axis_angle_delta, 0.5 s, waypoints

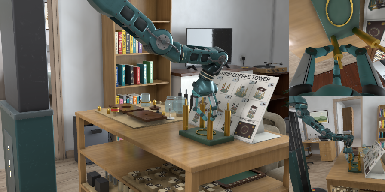R 583 -57 938, 14 -15 -98, 69 -69 21, 19, tips 0 -19 151, 15 9 151, -15 9 151. Base. Camera -359 -1109 1273, 51 84 -18, 86 -52 -1

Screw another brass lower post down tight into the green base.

position: -0.1 0.1 0.0; rotation: 0.00 -0.01 -1.00 68.5; gripper: 0.4; thumb: 0.0 1.0 -0.5; index: -1.1 -0.8 -0.6; middle: 1.2 -0.9 -0.7
base: 0.0 0.0 0.0
